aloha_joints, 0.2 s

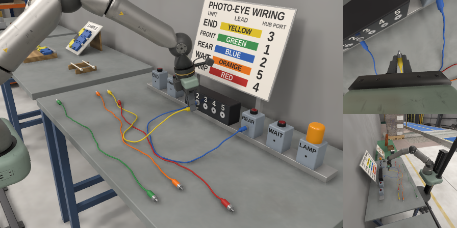R joints 2 44 -24 81 22 47 -10, 662 -192 102, 19 -7 -98, -36 -93 0, 14. Torso joints 530. Base. Camera -7 -968 573, 54 72 -44, 80 -60 0
[0.032, 0.777, -0.419, 1.411, 0.387, 0.824, -0.182, 0.12, 0.530, 0.000, 0.000, 0.000]

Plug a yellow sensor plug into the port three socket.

[0.027, 0.819, -0.366, 1.333, 0.371, 0.843, -0.263, 0.00, 0.529, 0.000, 0.000, 0.000]
